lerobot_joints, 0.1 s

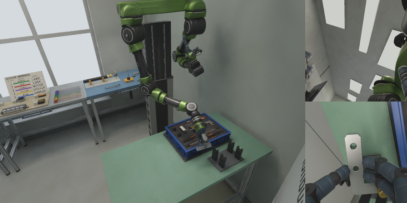R joints -38 6 76 117 43 81, 571 32 152, 44 4 -89, -89 14 -43, 16, tips 0 -17 144, 12 16 146, -12 16 146. L joints -3 -49 141 158 -105 2, 182 127 687, 37 -37 85, -93 -9 37, 126, tips 0 75 145, 12 -74 147, -12 -74 147. Torso joints 831. Base. Camera 1182 -465 930, -82 25 -51, 33 94 -7
{"right_j1.pos": -37.6, "right_j2.pos": 6.4, "right_j3.pos": 75.9, "right_j4.pos": 117.3, "right_j5.pos": 42.5, "right_j6.pos": 80.9, "right_grip.pos": 13, "right_thumb_x.pos": 0.0, "right_thumb_y.pos": -17.1, "right_thumb_z.pos": 144.0, "right_index_x.pos": 11.5, "right_index_y.pos": 16.3, "right_index_z.pos": 145.7, "right_middle_x.pos": -11.5, "right_middle_y.pos": 16.3, "right_middle_z.pos": 145.7, "left_j1.pos": -3.0, "left_j2.pos": -49.3, "left_j3.pos": 140.9, "left_j4.pos": 158.2, "left_j5.pos": -105.4, "left_j6.pos": 1.7, "left_grip.pos": 100, "left_thumb_x.pos": 0.0, "left_thumb_y.pos": 75.2, "left_thumb_z.pos": 145.4, "left_index_x.pos": 11.5, "left_index_y.pos": -74.1, "left_index_z.pos": 146.5, "left_middle_x.pos": -11.5, "left_middle_y.pos": -74.1, "left_middle_z.pos": 146.5, "t1.pos": 830.9, "forward.pos": 0.0, "left.pos": 0.0, "turn_left.pos": 0.0}

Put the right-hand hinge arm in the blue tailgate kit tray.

{"right_j1.pos": -39.4, "right_j2.pos": 2.1, "right_j3.pos": 79.1, "right_j4.pos": 112.4, "right_j5.pos": 33.6, "right_j6.pos": 80.8, "right_grip.pos": 1, "right_thumb_x.pos": 0.0, "right_thumb_y.pos": -0.2, "right_thumb_z.pos": 137.1, "right_index_x.pos": 11.5, "right_index_y.pos": 0.8, "right_index_z.pos": 139.8, "right_middle_x.pos": -11.5, "right_middle_y.pos": 0.7, "right_middle_z.pos": 139.6, "left_j1.pos": -3.0, "left_j2.pos": -49.3, "left_j3.pos": 140.9, "left_j4.pos": 158.2, "left_j5.pos": -105.4, "left_j6.pos": 1.6, "left_grip.pos": 100, "left_thumb_x.pos": 0.0, "left_thumb_y.pos": 75.2, "left_thumb_z.pos": 145.4, "left_index_x.pos": 11.5, "left_index_y.pos": -74.1, "left_index_z.pos": 146.5, "left_middle_x.pos": -11.5, "left_middle_y.pos": -74.1, "left_middle_z.pos": 146.5, "t1.pos": 830.9, "forward.pos": 0.0, "left.pos": 0.0, "turn_left.pos": 0.0}
